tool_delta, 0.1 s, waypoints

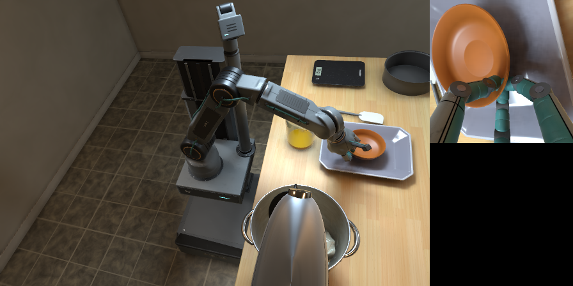R 323 967 703, 45 88 18, -82 48 -31, 0, tips 0 -8 146, 5 4 145, -5 5 145. Camera 1011, -13 76 64, 99 16 0

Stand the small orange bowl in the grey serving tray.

R500506511500500500536t500529480i470481470m530480471
